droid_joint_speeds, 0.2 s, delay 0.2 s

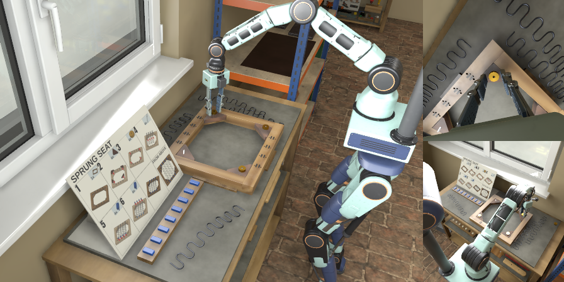R joints 3 57 11 72 -12 52 -137, 644 31 85, 0 0 -100, -54 -84 0, 38. Torso joints 412. Base. Camera 125 1468 1070, 27 -75 -60, -93 -38 5

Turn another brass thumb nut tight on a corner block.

[-0.31, 0.00, -0.53, -0.01, 0.56, -0.01, 1.60, 0.85, 0.003, 0.000, 0.000, 0.00]
